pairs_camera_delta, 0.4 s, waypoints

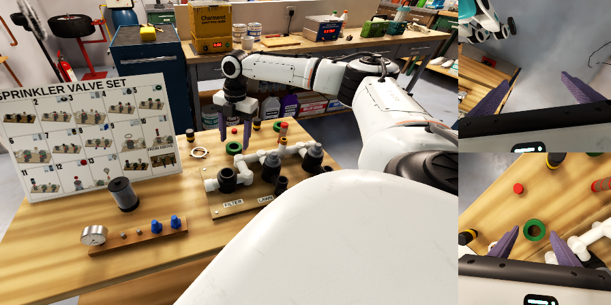R 18 -39 711, 0 74 67, 87 33 -38, 76. L -494 274 -81, 0 74 67, -64 51 -57, 128. Base. Head -50 42. Camera 488, 0 -74 -67

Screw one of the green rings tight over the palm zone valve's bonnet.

R: position x=+0 y=+19 z=+17 rotation rx=+0.1 ry=-0.1 rz=+0.1 | L: position x=+0 y=+0 z=+0 | base forward=+0 left=+0 turn_left=+0.0 | head pan=+0.1 tilt=+0.0
